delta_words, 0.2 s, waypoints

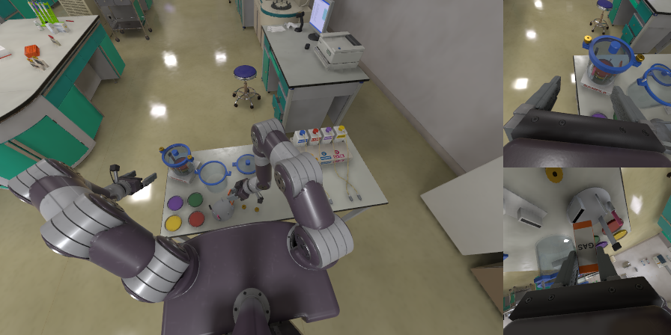R -102 825 354, -70 72 2, -26 -23 -94, 36. L -514 726 411, 8 60 80, 99 1 -11, 94. Base. Camera 966, 0 85 53, 100 0 0

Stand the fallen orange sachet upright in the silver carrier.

R left 2 down 6 near 4 ccw 22 tipleft 9 close 3 L right 0 B500500500
